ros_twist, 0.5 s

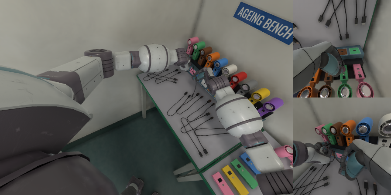R 809 100 107, 18 69 -71, 97 -25 0, 0, tips 25 47 134, 30 62 135, 9 56 79. L 935 191 132, 99 -8 -8, 10 20 98, 0, tips 21 -48 153, 25 -69 155, 9 -55 79. Base. Camera 107 39 743, 48 31 -82, 54 -84 0

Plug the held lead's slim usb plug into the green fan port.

right_twist: {linear: {x: 0.000, y: 0.000, z: 0.000}, angular: {x: 0.00, y: 0.00, z: 0.00}}
right_gripper: {position: 0.000}
right_thumb: {thumb_x: 0.000, thumb_y: 0.000, thumb_z: 0.000}
right_index: {index_x: 0.000, index_y: 0.000, index_z: 0.000}
right_middle: {middle_x: 0.000, middle_y: 0.000, middle_z: 0.000}
left_twist: {linear: {x: 0.014, y: -0.009, z: 0.001}, angular: {x: 0.01, y: 0.03, z: 0.00}}
left_gripper: {position: 0.000}
left_thumb: {thumb_x: 0.000, thumb_y: 0.000, thumb_z: 0.000}
left_index: {index_x: 0.000, index_y: 0.000, index_z: 0.000}
left_middle: {middle_x: 0.000, middle_y: 0.000, middle_z: 0.000}
cmd_vel: {linear: {x: 0.000, y: 0.000}, angular: {z: 0.000}}
